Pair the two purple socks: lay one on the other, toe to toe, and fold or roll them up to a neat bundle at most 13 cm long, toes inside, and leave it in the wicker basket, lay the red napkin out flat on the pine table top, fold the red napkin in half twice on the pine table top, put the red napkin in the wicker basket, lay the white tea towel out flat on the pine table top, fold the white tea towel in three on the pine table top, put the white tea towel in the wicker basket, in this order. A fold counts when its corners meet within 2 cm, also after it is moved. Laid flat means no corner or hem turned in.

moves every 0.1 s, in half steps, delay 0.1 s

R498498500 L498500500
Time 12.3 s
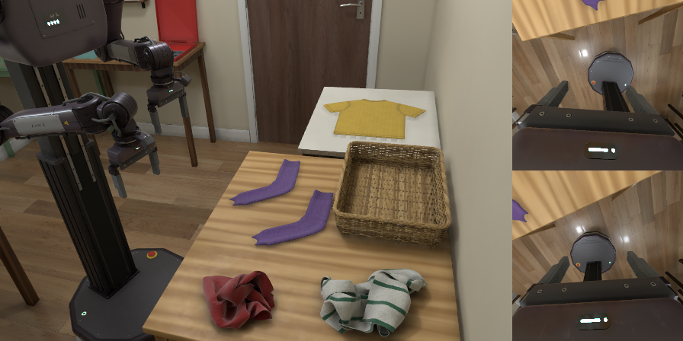C533 R413653480500600500444500417110e324608493 L425642547500600500444500417110e367596615

B502501501
L498498500 B509502504
B517505509
R504502500 B526508514
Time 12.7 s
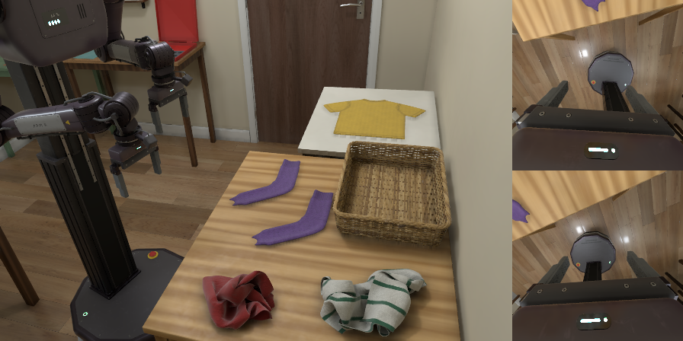C533 R415652480500600500445500417110e326608492 L427642547500600500445500417110e368596615

B533510517
B540512520
B545514523
B549515526
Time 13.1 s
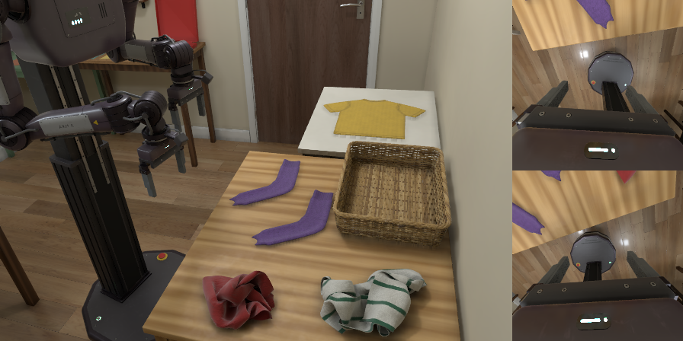C533 R435653479500600500450500414110e343608487 L443642547500600500449500414110e379596612

B552516527
B554517528
B555517528
B554517528
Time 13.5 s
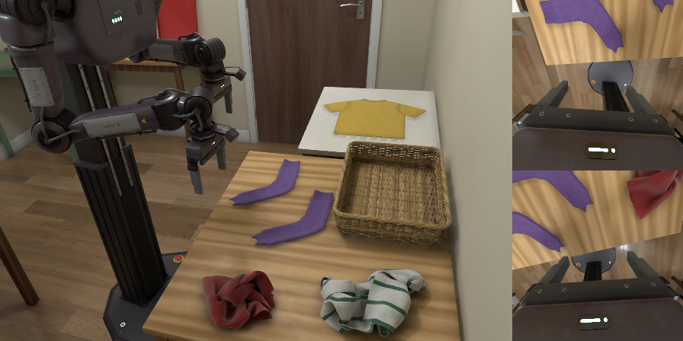C533 R465653480500600500457500410110e371608480 L467642548500600500457500410110e396596607

B552516527
B548515526
B544513523
B538511520
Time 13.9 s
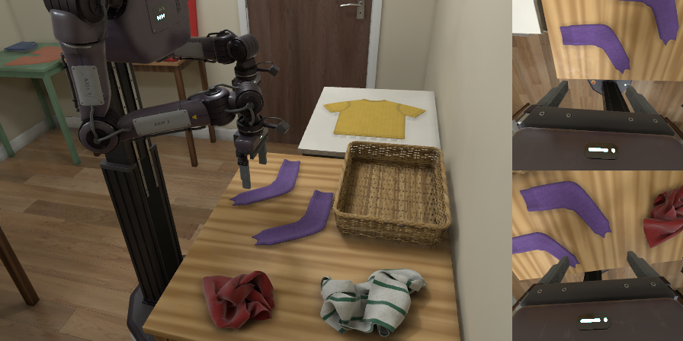C533 R493653483500600500465500406110e400608476 L489643551500600500465500406110e414596605

B531509516
B523507512
B516505508
B508502504
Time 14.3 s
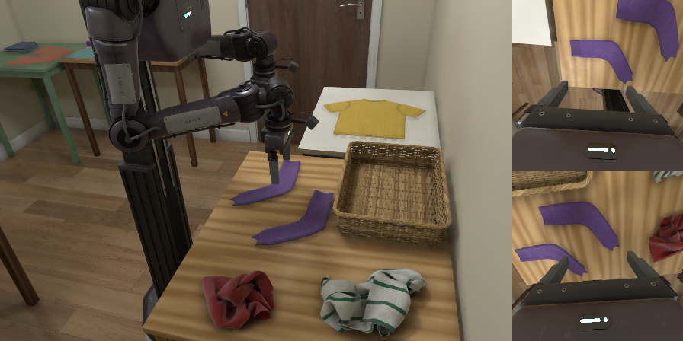C533 R509653486499600500469500405110e418608474 L502643554500600500469500405110e426596604

hold
hold
hold
hold
